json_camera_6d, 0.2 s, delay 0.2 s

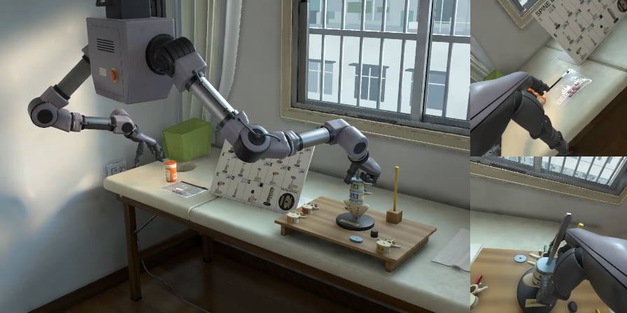R 412 88 1893, -18 79 59, 89 -12 44, 28, tips 15 17 108, 24 76 110, 5 43 73, -11 40 64, -27 38 58. L -359 21 2335, 1 95 30, -80 19 -57, 96, tips 15 12 123, 26 -105 124, 5 -106 125, -16 -106 122, -40 -102 103. Base. Camera 866, -1 -95 -30
{"right": {"position": [0.412, 0.088, 1.893], "rotation": [-0.420, -0.601, 0.680, 0.889, -0.121, 0.442], "gripper": 0.028, "thumb": [0.015, 0.017, 0.108], "index": [0.024, 0.076, 0.110], "middle": [0.005, 0.043, 0.073], "ring": [-0.011, 0.040, 0.064], "little": [-0.027, 0.038, 0.058]}, "left": {"position": [-0.359, 0.021, 2.335], "rotation": [0.606, 0.233, -0.760, -0.795, 0.195, -0.575], "gripper": 0.096, "thumb": [0.015, 0.012, 0.123], "index": [0.026, -0.105, 0.124], "middle": [0.005, -0.106, 0.125], "ring": [-0.016, -0.106, 0.122], "little": [-0.040, -0.102, 0.103]}, "base": [0.000, 0.000, 0.000]}

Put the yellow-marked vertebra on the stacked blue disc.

{"right": {"position": [0.416, 0.086, 1.885], "rotation": [-0.420, -0.601, 0.680, 0.889, -0.121, 0.442], "gripper": 0.028, "thumb": [0.015, 0.016, 0.109], "index": [0.024, 0.076, 0.109], "middle": [0.005, 0.043, 0.074], "ring": [-0.011, 0.040, 0.066], "little": [-0.027, 0.038, 0.058]}, "left": {"position": [-0.359, 0.021, 2.335], "rotation": [0.606, 0.233, -0.760, -0.795, 0.195, -0.575], "gripper": 0.096, "thumb": [0.015, 0.012, 0.123], "index": [0.026, -0.105, 0.124], "middle": [0.005, -0.106, 0.125], "ring": [-0.016, -0.106, 0.122], "little": [-0.040, -0.102, 0.103]}, "base": [0.000, 0.000, 0.000]}
